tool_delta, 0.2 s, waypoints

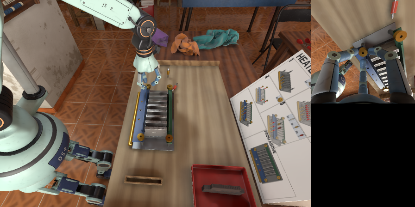R -50 466 500, 0 100 0, 48 0 -88, 29, tips 0 -22 147, 20 11 146, -19 11 146. Base. Camera 566, -3 77 64, 100 3 0

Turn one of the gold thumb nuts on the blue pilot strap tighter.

R500500505500500500501t500500500i500500500m500501500 B500500500
